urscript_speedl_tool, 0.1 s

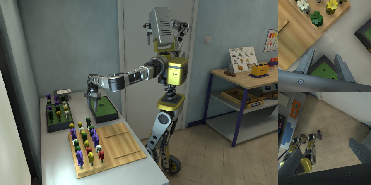R 115 364 1923, 0 100 0, 45 0 89, 110. L -320 690 1255, -9 98 -17, -84 2 53, 48. Base. Camera 839, 0 41 91, 100 0 0

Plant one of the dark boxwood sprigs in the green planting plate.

speedl(in_tool([0.000, 0.000, 0.000, 0.00, 0.00, 0.00]), a=5) # right
rq_move(0) # right
speedl(in_tool([0.186, -0.076, 0.018, 0.08, 0.18, -0.53]), a=5) # left
rq_move(145) # left
set_base([0.000, 0.000, 0.00])
